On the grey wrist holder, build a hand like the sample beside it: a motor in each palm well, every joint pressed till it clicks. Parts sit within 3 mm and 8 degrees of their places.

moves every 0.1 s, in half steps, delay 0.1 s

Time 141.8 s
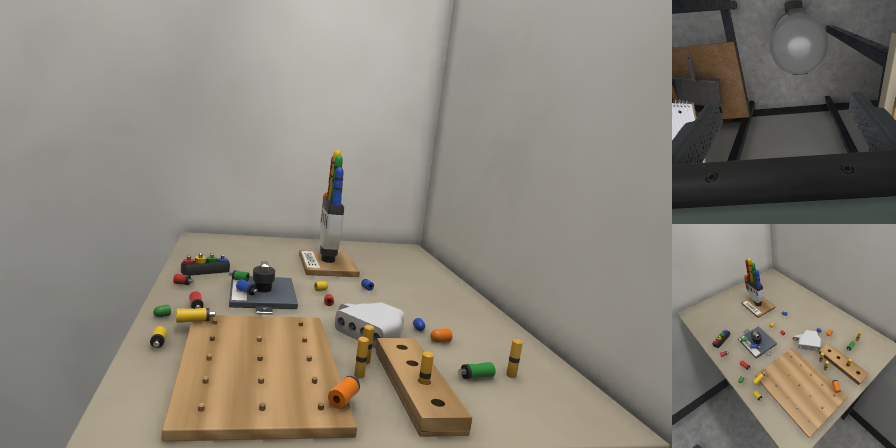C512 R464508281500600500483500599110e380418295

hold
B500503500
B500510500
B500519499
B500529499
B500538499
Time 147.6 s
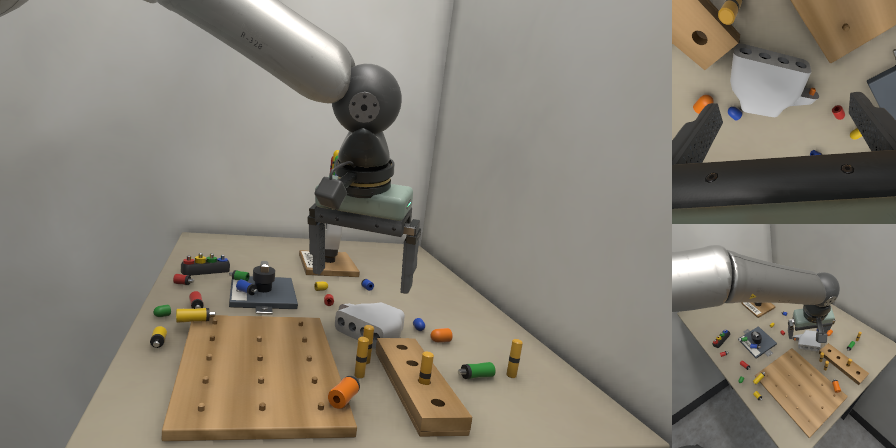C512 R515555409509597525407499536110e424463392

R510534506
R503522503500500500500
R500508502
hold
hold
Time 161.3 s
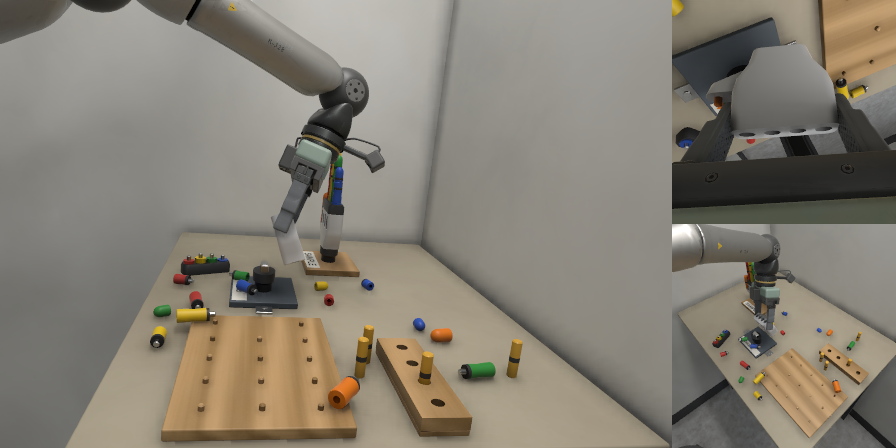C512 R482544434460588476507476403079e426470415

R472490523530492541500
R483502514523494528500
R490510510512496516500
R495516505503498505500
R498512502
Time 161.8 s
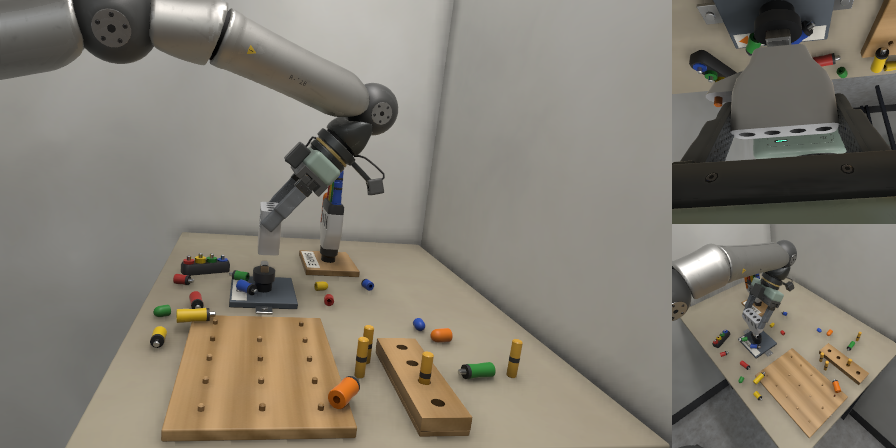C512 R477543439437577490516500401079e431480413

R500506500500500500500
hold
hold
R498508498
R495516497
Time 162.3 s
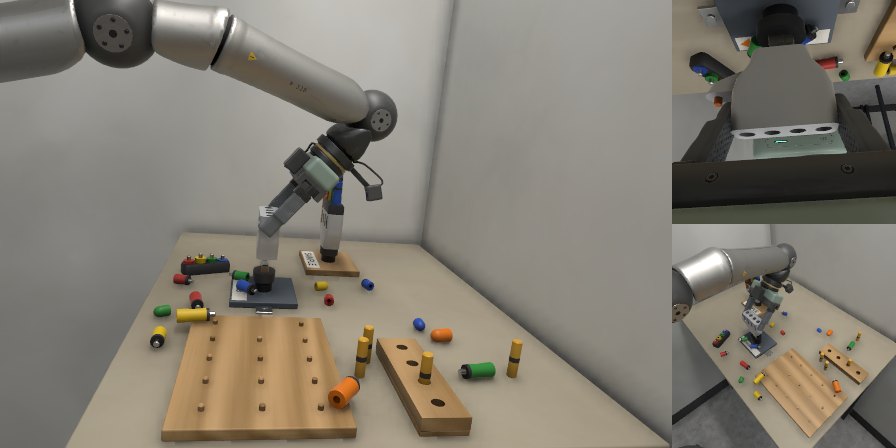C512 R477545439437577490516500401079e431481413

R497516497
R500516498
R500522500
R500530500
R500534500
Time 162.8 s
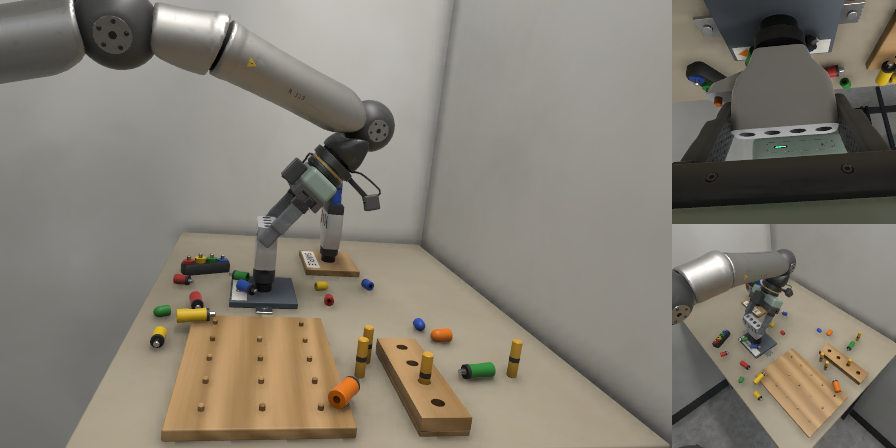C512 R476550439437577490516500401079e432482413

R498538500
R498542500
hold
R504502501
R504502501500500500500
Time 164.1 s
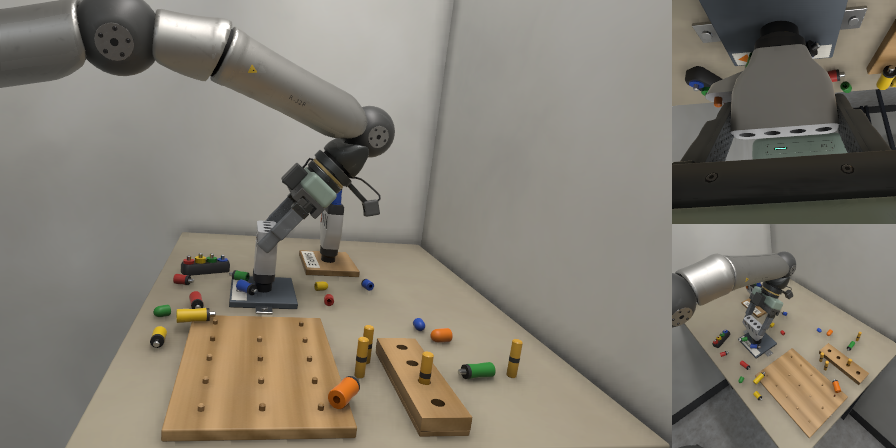C512 R476551439437577490516500401079e432483413

hold
R502500502500500498510
hold
hold
R500500500
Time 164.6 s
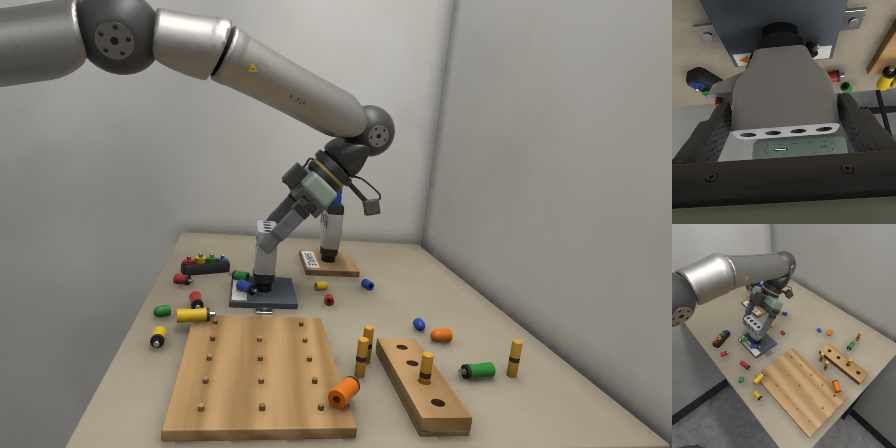C512 R477551439437577489516500401089e432483413

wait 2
R500488500
R500476500
R501462496500504500500
R506456490495508497500
R513464477488518490500
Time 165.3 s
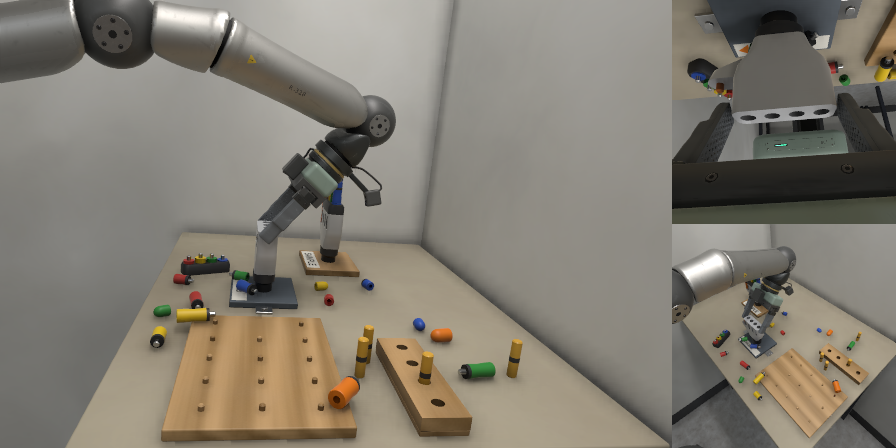C512 R477546438437577490515500401089e431480413

R520478461480530486460
R525488447476540483460
R528494443473544479460
R531498438470546478500
R531500436470546478500
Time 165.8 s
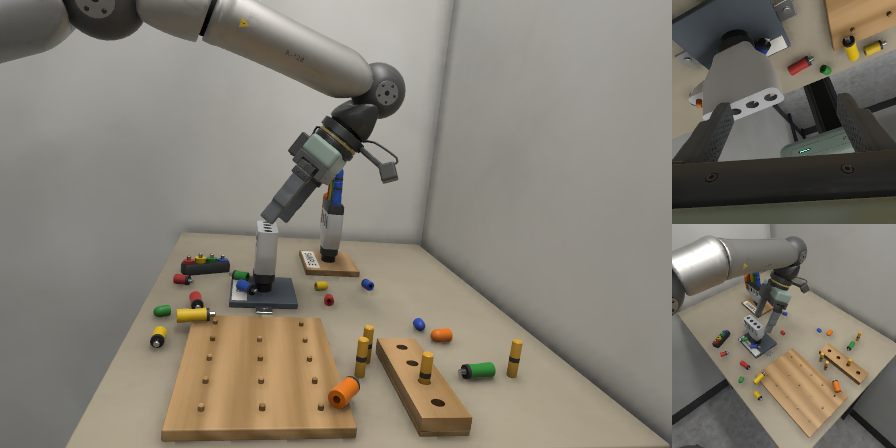C512 R483540427446584492484481403089e429472407

R531502438470546478472
R531502438470546478500
R531506436470546478500
R531508436470546478500
R531510436470548476500
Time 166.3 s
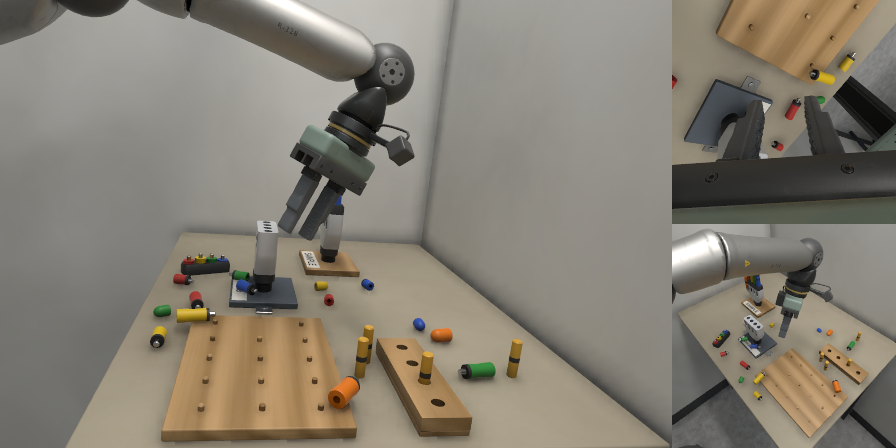C512 R492541407462592488435464433034e427467402

R531514436468548476500
R531518436469546478500
R531522436470546478500
R531522436470546478500
R529524436470546478500
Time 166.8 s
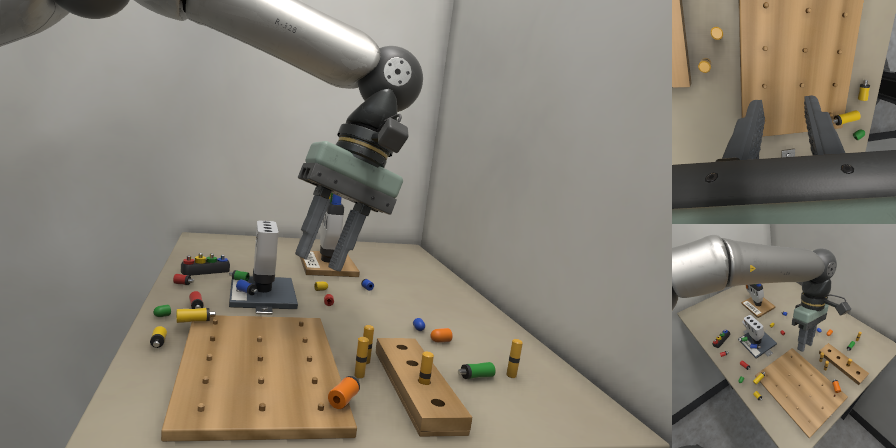C512 R501545389474593475407469481034e428470402

R529528436470546478500
R528526434470546478500
R527528437471544480500
R524528441473542481500
R516526453478532484500
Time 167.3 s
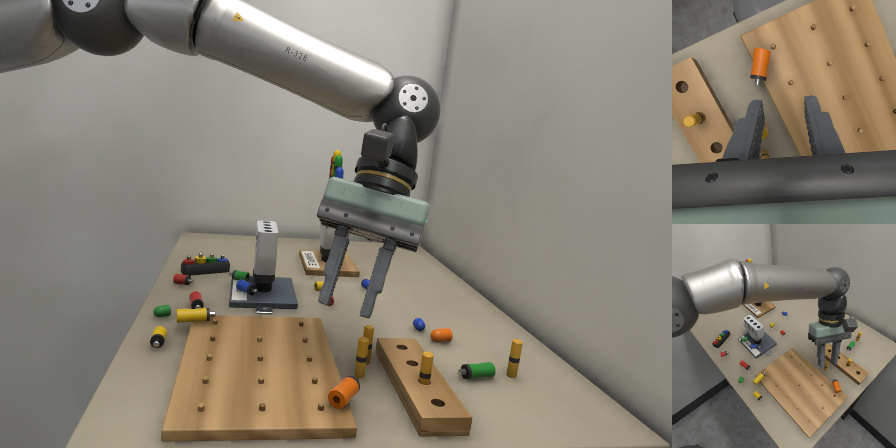C512 R508552373478590461404488526034e432480401

R511524465485520489500
R504518481
R500514492498502498500
R500506498
hold
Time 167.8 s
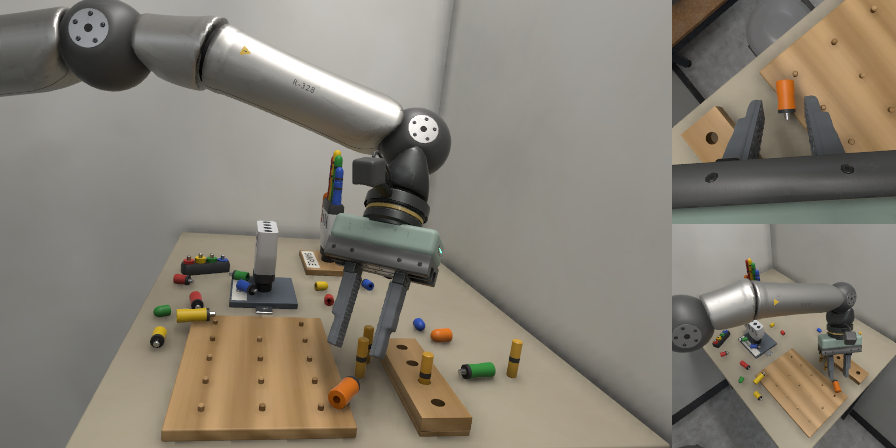C512 R510558365479587455410500543034e435488400

hold
hold
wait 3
R498502502
hold
hold
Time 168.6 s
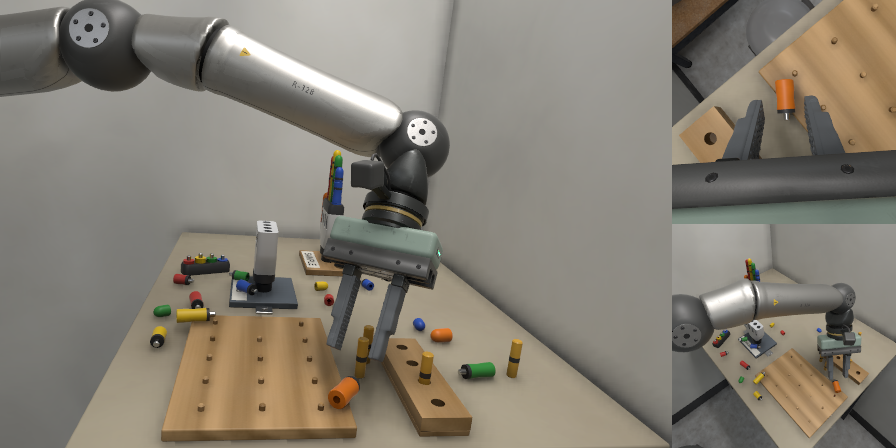C512 R510558365479587455410500543034e435488400

hold
R496514493500502500500
R493530487
R492538483
R493534485
R496526491
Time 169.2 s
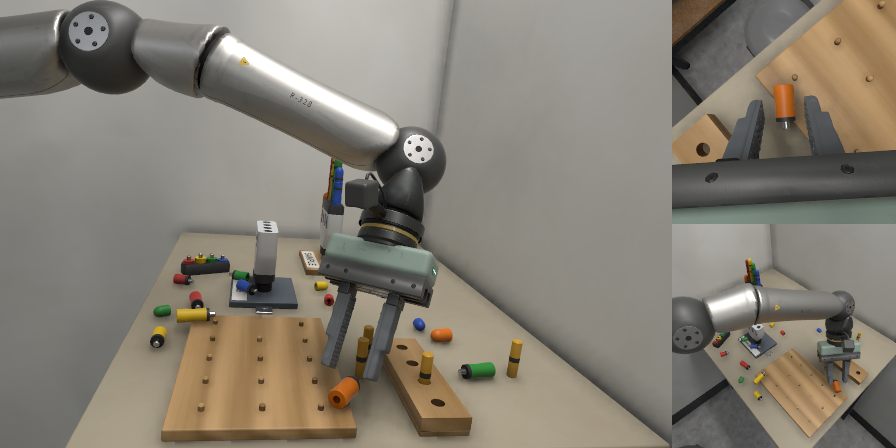C512 R509565362478586455410500544034e435490399

R497516495
hold
R500500498
hold
R500500500500500500466
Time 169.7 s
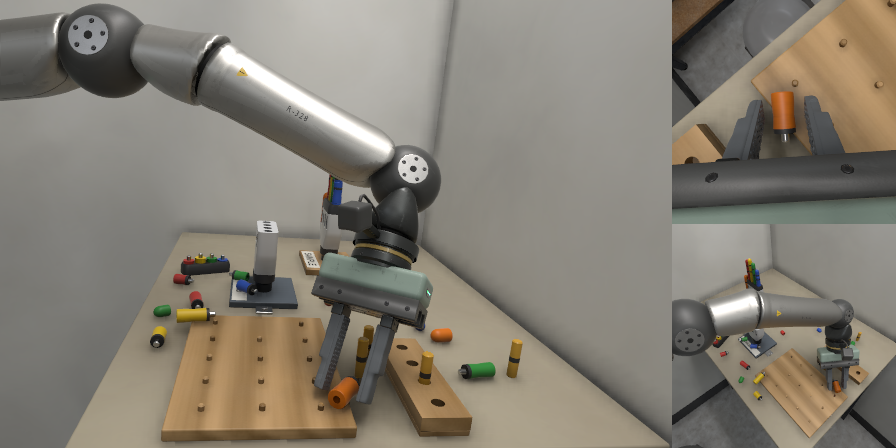C512 R508567361478586455410500544034e435490398

hold
hold
hold
hold
hold
R500486500
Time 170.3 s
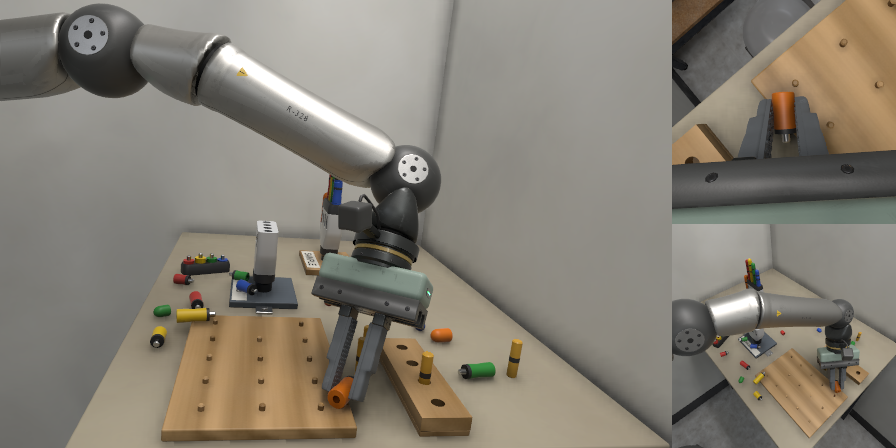C512 R508568361478586455410500544018e435490398

R500470500
R500454500
R500444502500502500500
R496428509498506498500
R490416519492512493500
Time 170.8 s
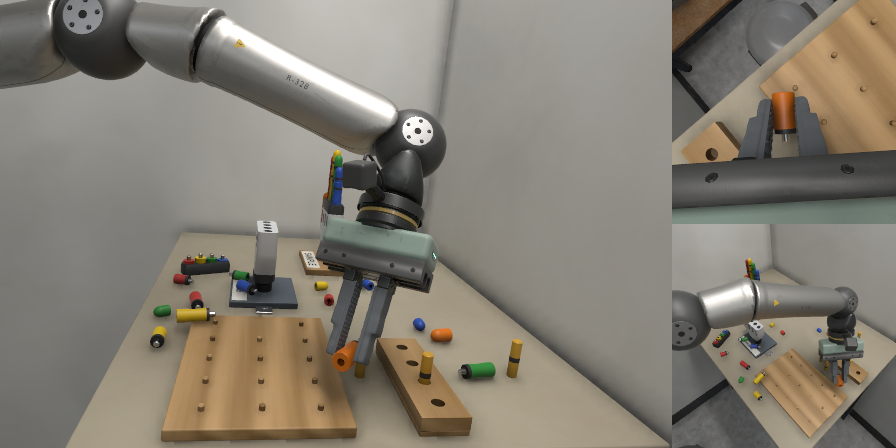C512 R508556362478587455411501545018e434485398

R482404539487520487500
R472398557481530480500
R468404567478536474500e457426573
R468416569475536473500
R469426571477536468500
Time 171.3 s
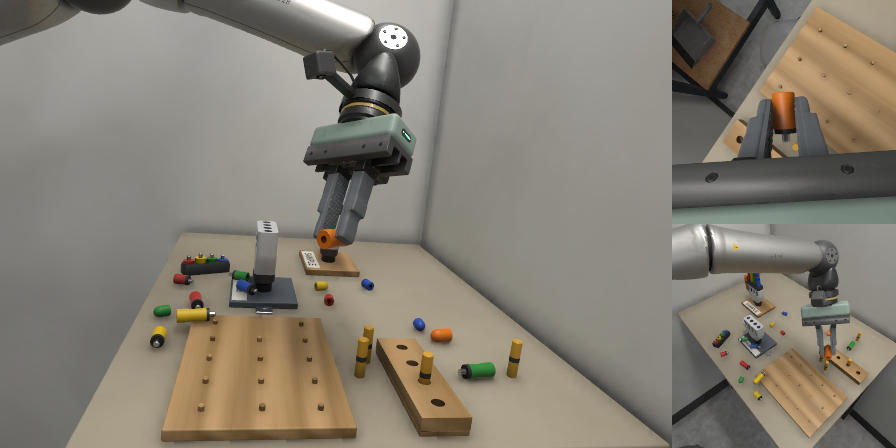C512 R501528377482582445430529565018e423463415

R467430571476536466500
R467434571478536464500
R469442572479536462500
R469450572480534457500
R471458574480534455500
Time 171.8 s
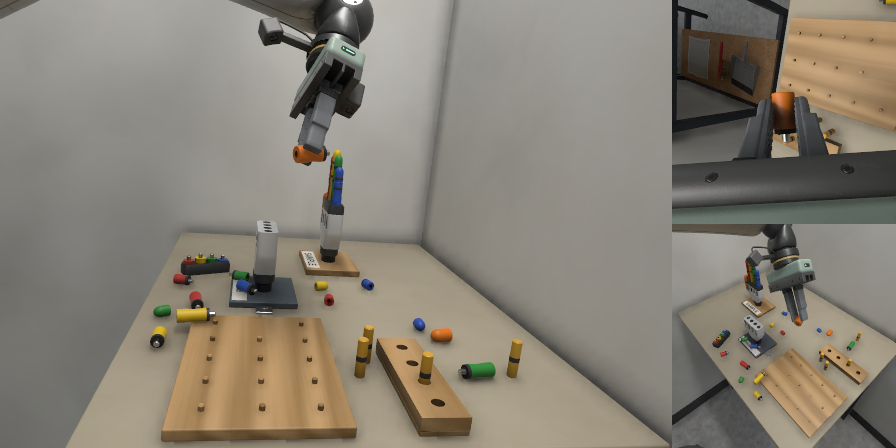C512 R492510397491574434472562573018e408451432

R473466574483534452500
R473476574485532450500
R473488572486530448500
R477500573488528447500
R479510570492526446500
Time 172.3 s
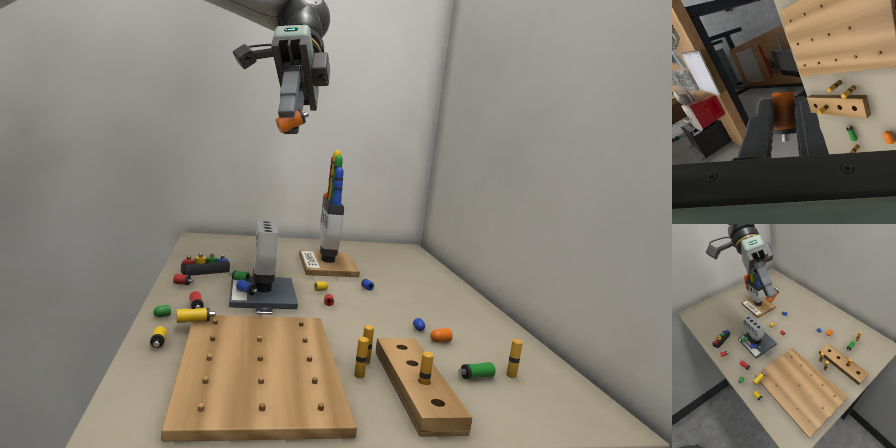C512 R485505416502567426522572565018e397449445

R481520570494526444500
R480530568496524444500
R482538567500522443500
R484546565502520442500
R486552565503518442500e455546565
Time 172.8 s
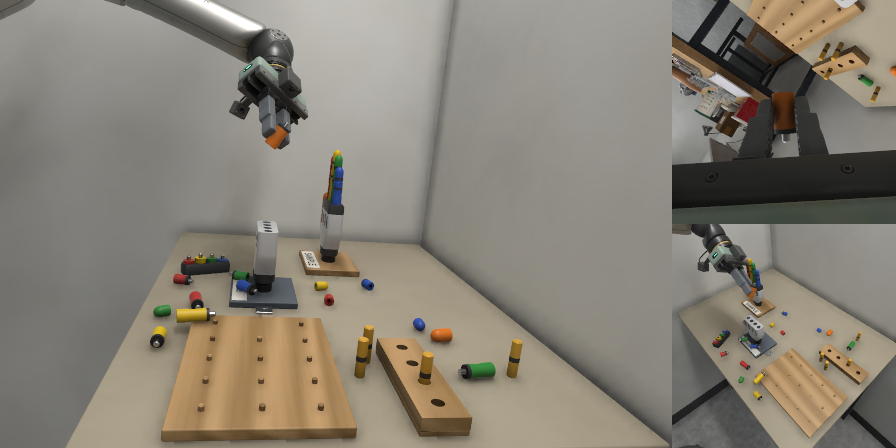C512 R479512435519558421570549552018e385453460

R488564564508516443500
R487576562511514446500
R489586550510512455500
R492586537507508468500
R497578521504504483500
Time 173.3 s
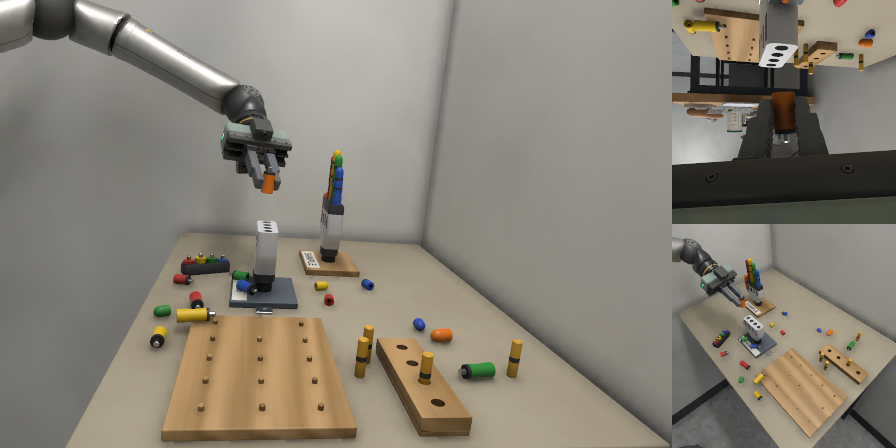C512 R476535452535550421590503542018e373472479

R499566506
R500546500
R500528500
R500514500
hold
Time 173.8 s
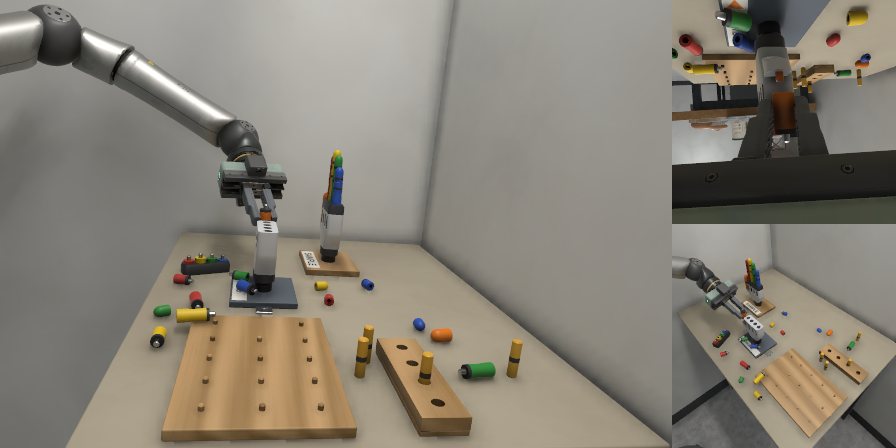C512 R476547453536550421591500542018e374479481

hold
hold
R500506500
R498512500
R498514500
R500512500
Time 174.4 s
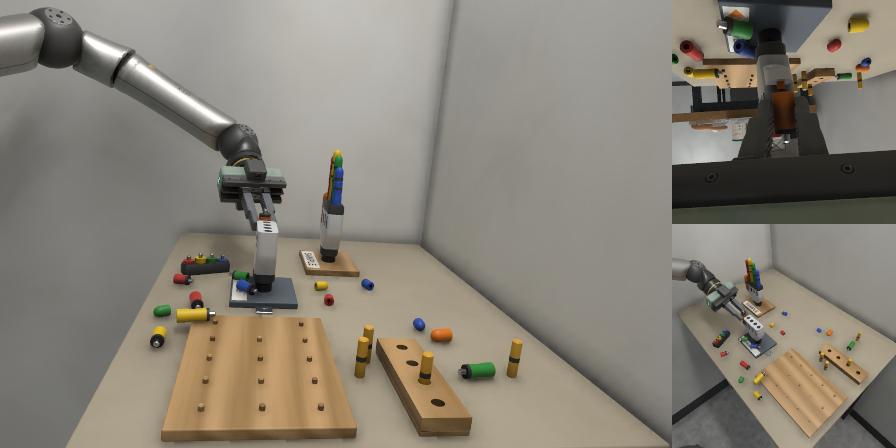C512 R475549453536550421591500542018e374480482

R500514500
R500522500502500502500
R502526502
R500528502
R500530502
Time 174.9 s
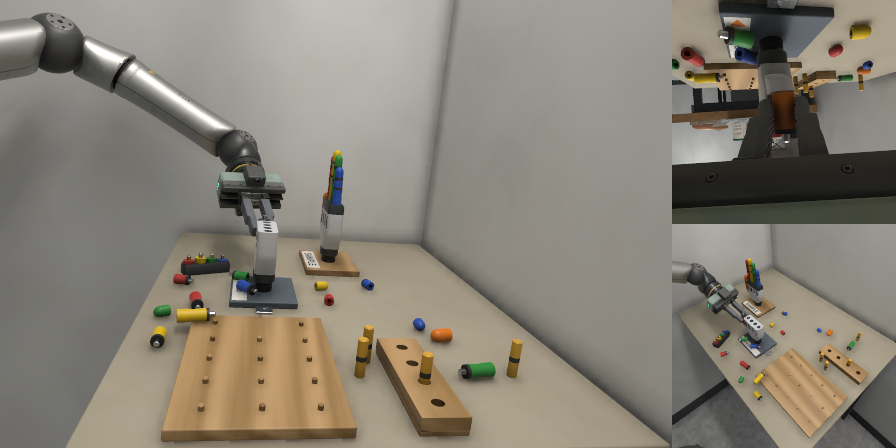C512 R475551452536549420591500542018e375483482

hold
hold
R502512502
R502500500
R502496500
hold
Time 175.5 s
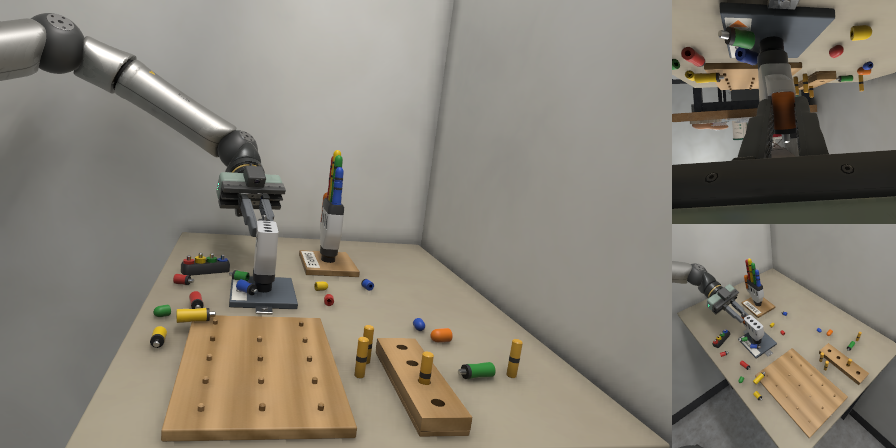C512 R475551452536550421591501542018e374481482

hold
R502496502500500500510
R502496502500500500509
hold
hold
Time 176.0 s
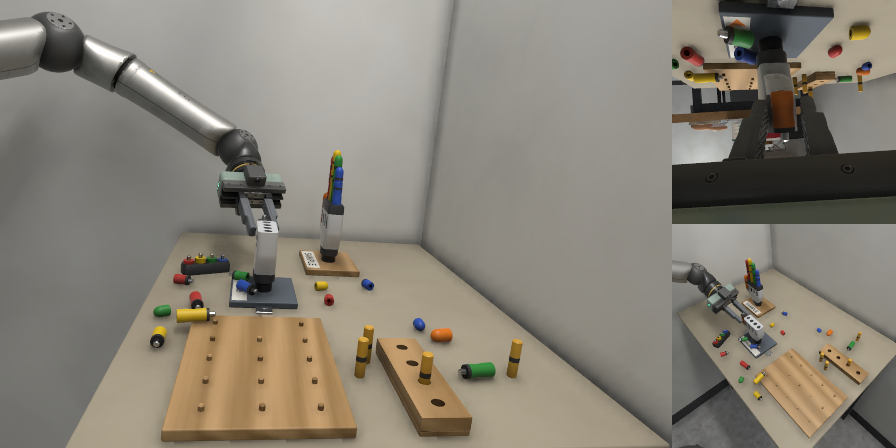C512 R476550452536550421591501542027e375481482

hold
hold
R500488500
R500474500
R502460498501500504500
R507454492502498508500
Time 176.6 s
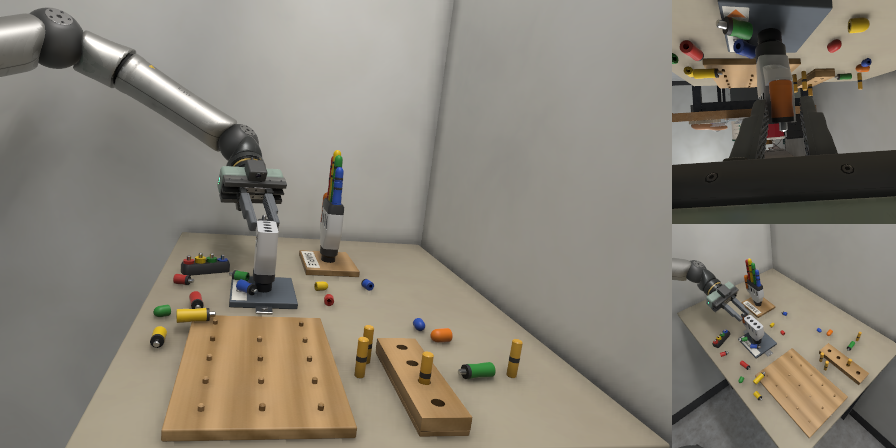C512 R476546452536551421591501542027e374477481

R524464480506494519500
R538484469510488535506
R554504457512482544500
R561514452517478548500
R565520451521472547500
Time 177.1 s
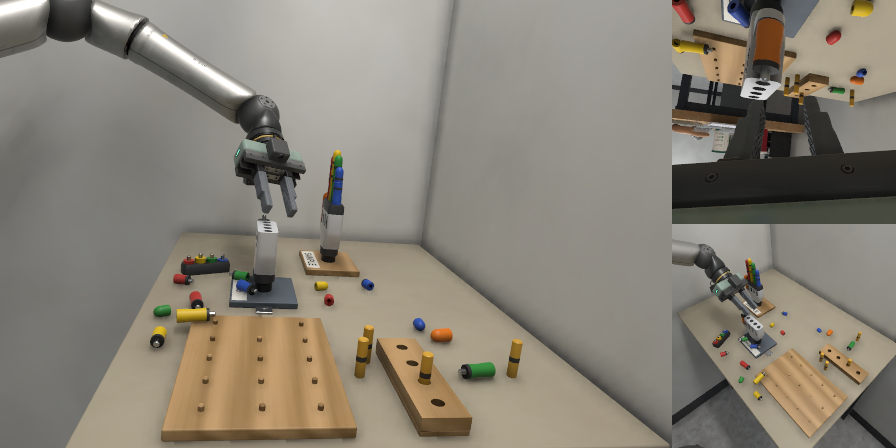C512 R484541446528563428584520551033e386468471

R565520451524468544500
R567520452525464539500
R569522452528460535500
R569522452529456528500
R571522451530454522500
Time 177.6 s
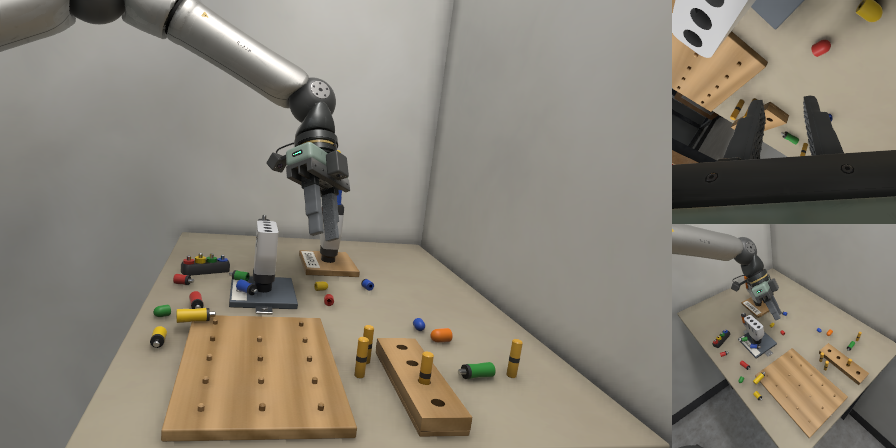C512 R504547431516588455547533582033e413464441

R571524451528452516500
R573526451529450510500
R574526453527448502500
R574526453526446496500
R572526455524448489500
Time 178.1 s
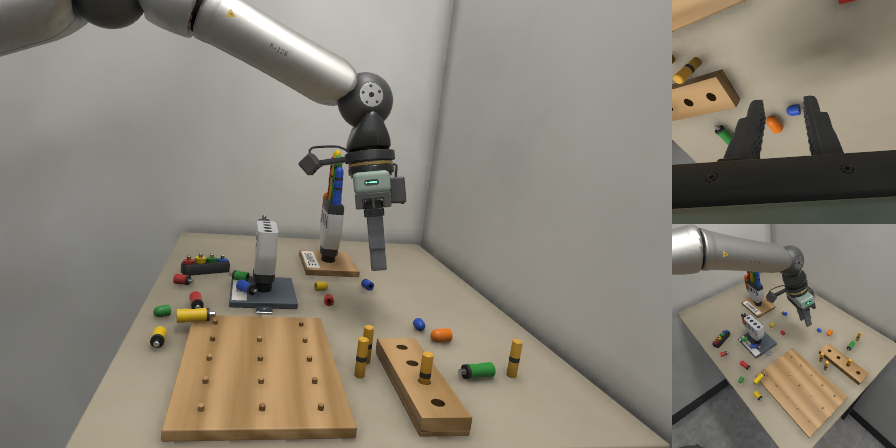C512 R525553417520597488500512599033e428471414

R570526458521452483500
R556526467515462484500
R538526479510474488500
R521520491505486493500
R508516500
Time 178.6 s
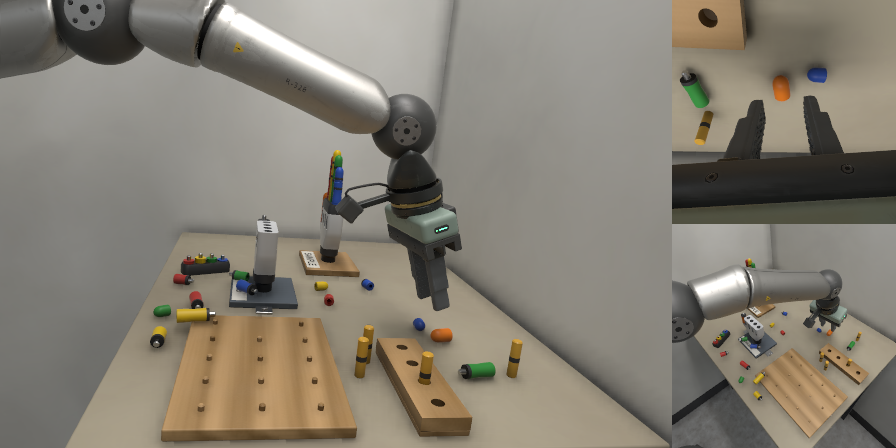C512 R539559408531594511467500594033e433482399

R503510503
hold
R500500500
hold
R500504500
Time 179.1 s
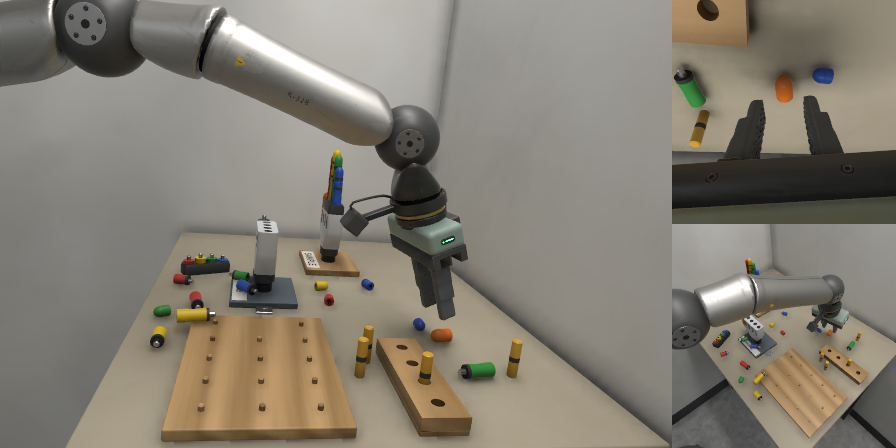C512 R540561408532594512465500594033e434484399

R502516502
R507532503
R509540504
R509538504
R507528503
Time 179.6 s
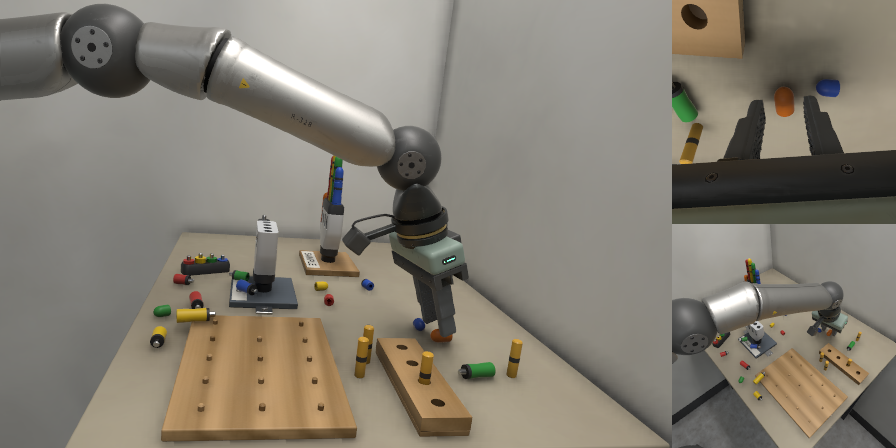C512 R542568409532594512465500594033e435490399

R504518501
R502506502
hold
hold
R500500500500500500467
hold
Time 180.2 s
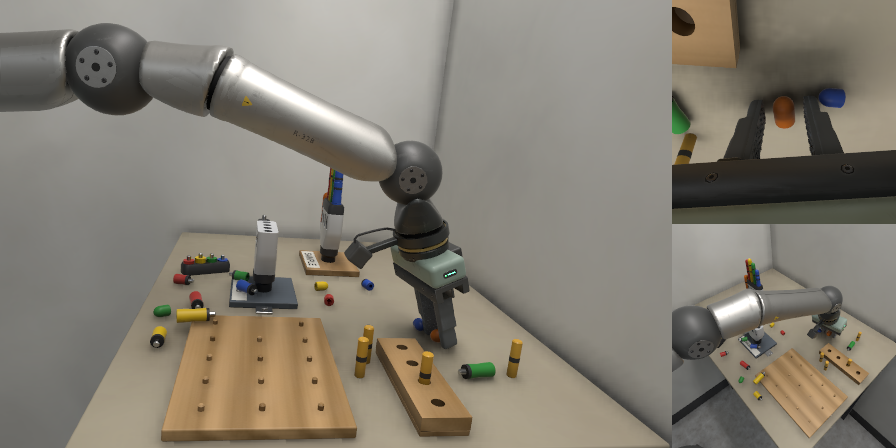C512 R543571409532594512465500594033e436495399

hold
hold
hold
hold
R500490500
R498480500
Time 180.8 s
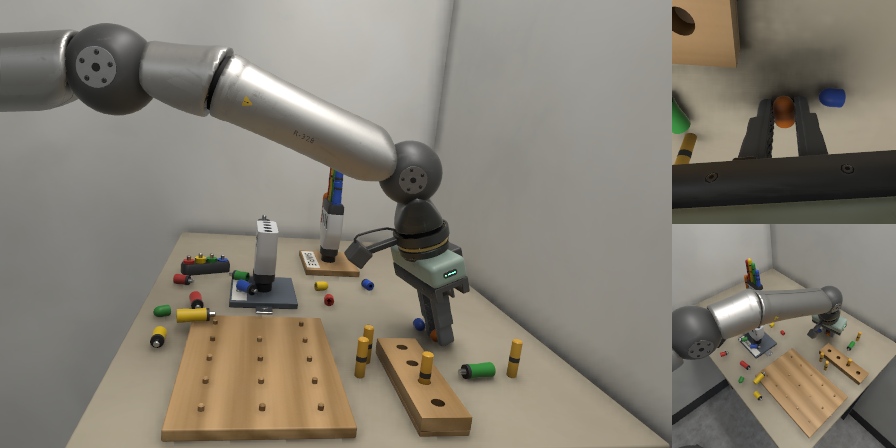C512 R543570409532594512465500594017e436494399

R491470506503504503500
R482464512508510510500
R464464524515518521500
R446470534521526530500
R436470543524530536500
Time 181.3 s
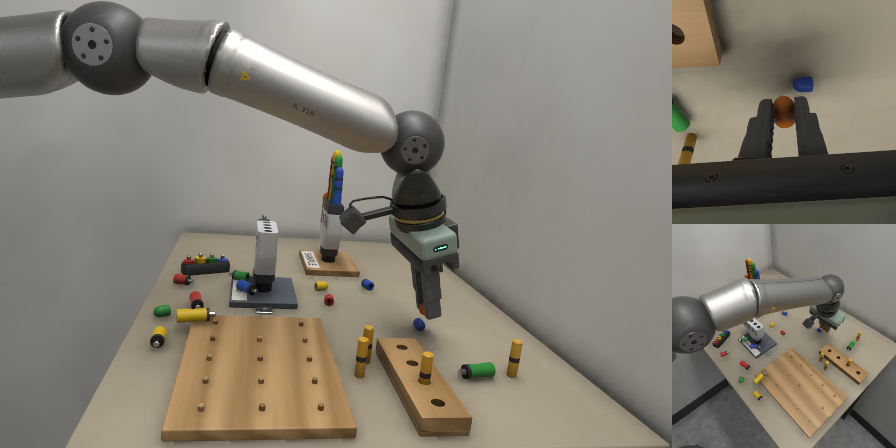C512 R535561414520596519479485597017e435487400

R430470546524532542500
R428470547523532546500
R427468549523530546500
R426466547521528547500
R426468547519528549500
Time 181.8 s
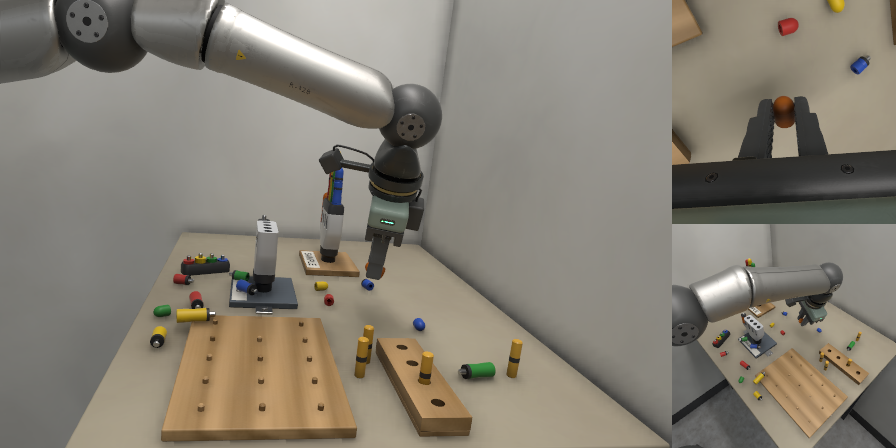C512 R517553426492593536515466593017e433483400

R427470549518526551500
R425468548516524554500
R425466548516522554500
R426468547514518554500
R426468547513516557500
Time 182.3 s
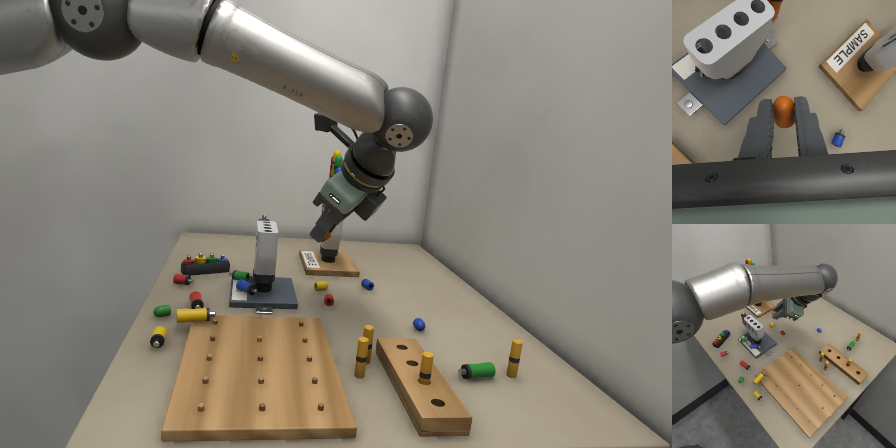C512 R495543441457571556555472578017e432480399

R427470549511514557500
R428468547510510555500
R433472541509508551500
R452486531507504539500
R469498519506502525500
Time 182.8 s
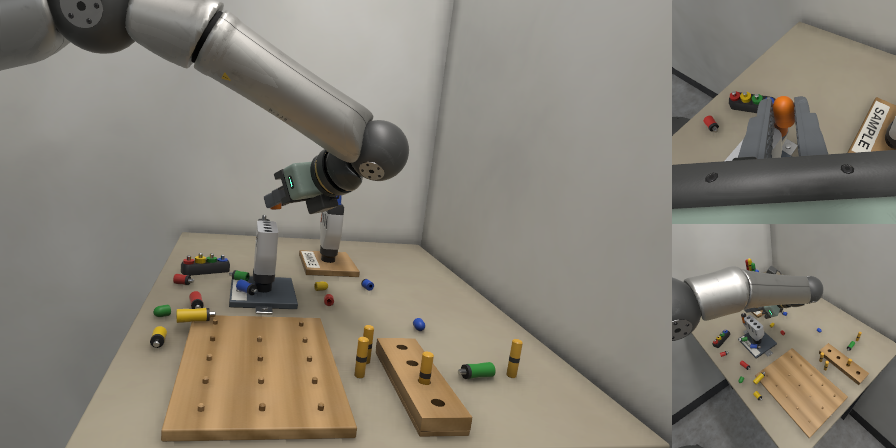C512 R476536452436540565570497571017e432478399

R484508512503500514500
R495512503501500504500
R500510500
hold
hold
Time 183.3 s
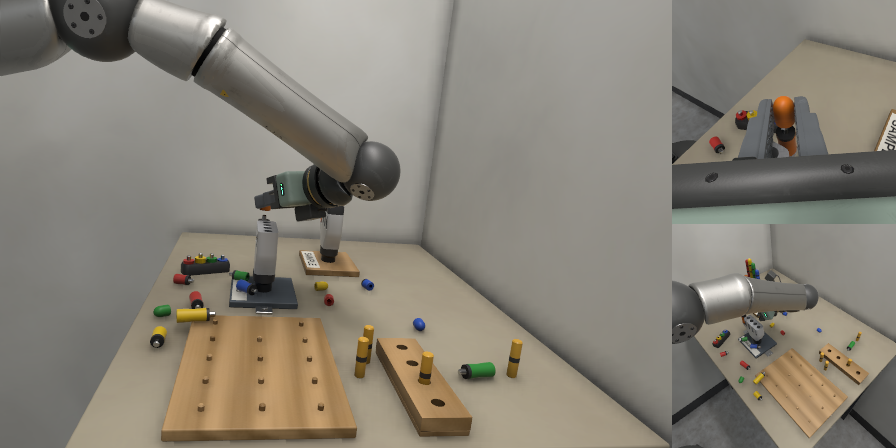C512 R474538454434535566571500571017e433480399

hold
R500508500
R500514500
R500514500
R500512500
R500516500
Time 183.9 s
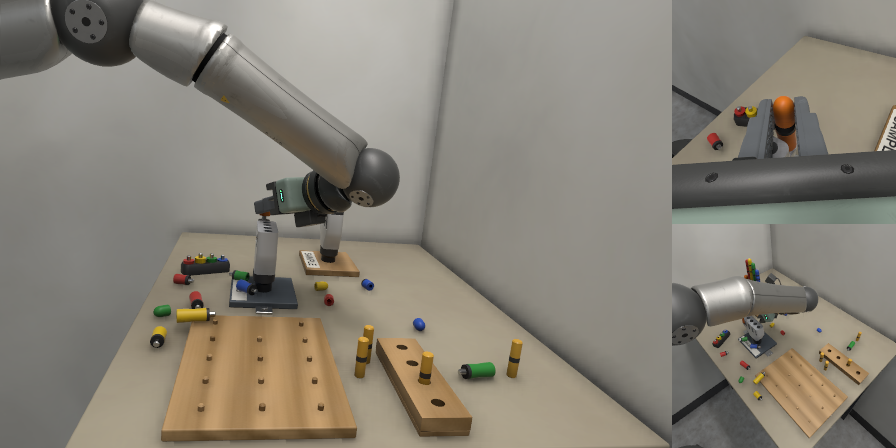C512 R474541454434535566571500571017e433482399

R500520500500500500500
R500524500
R500528500
R502522500
hold
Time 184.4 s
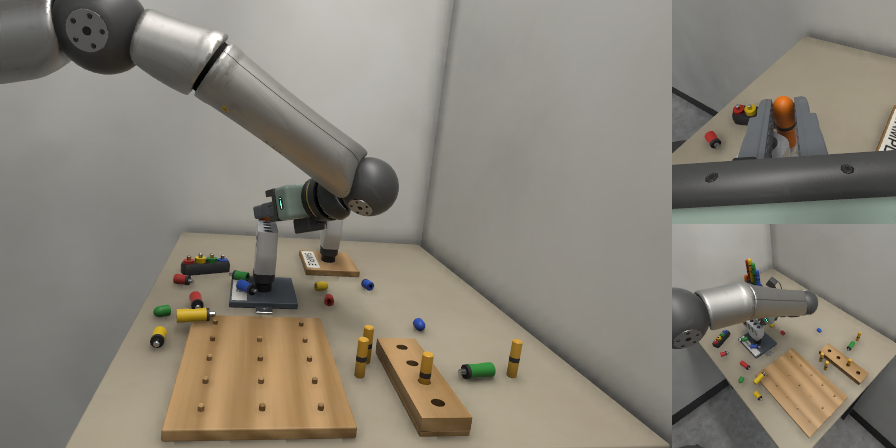C512 R474542454433533567570499571017e434484399

hold
R500510502
R500500502
R500498502
hold
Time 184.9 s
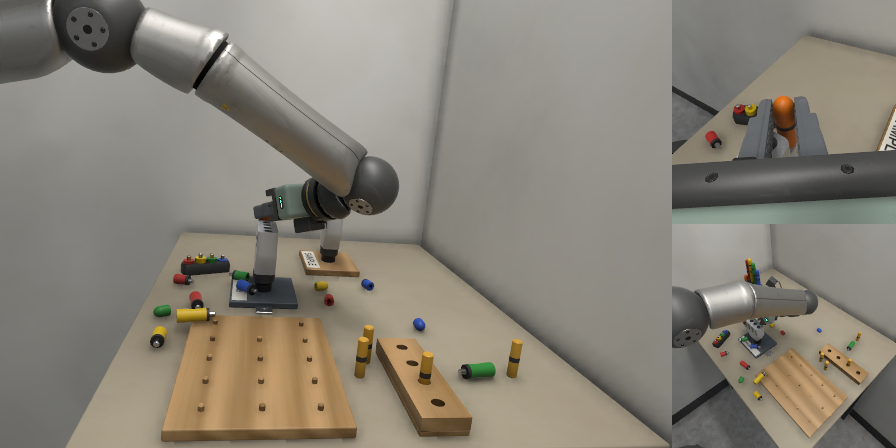C512 R474542454433535566570500571017e433483399

hold
R500498502500500500510
R500498502500500500508
hold
hold
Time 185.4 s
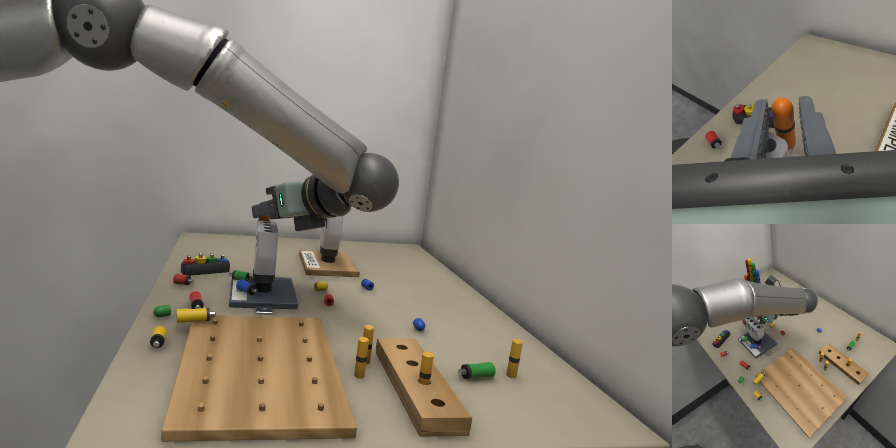C512 R474542454433535566570500571025e433482399

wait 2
R508494492
R515486482
R524482470495502495500
R534480458489502488500
R544482439479502480500
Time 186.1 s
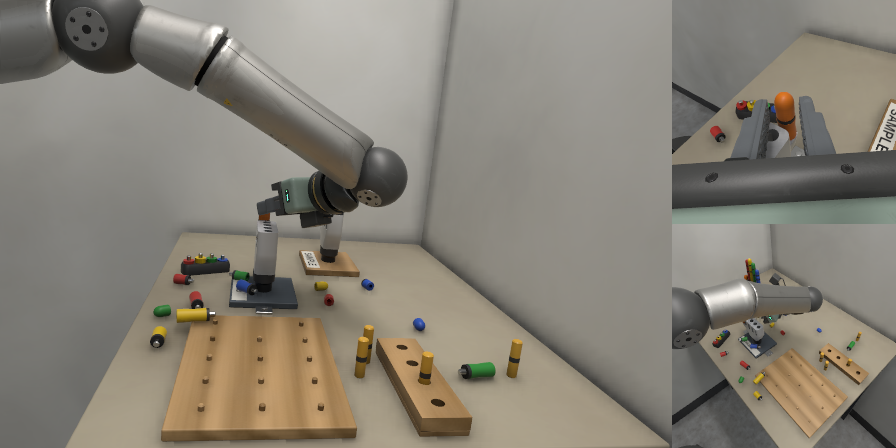C512 R479539449435539565571500571025e433483397

R550488421467502471500
R554494410460504466500
R557500405459504462500
R560510403459504462500
R560514403457504462500
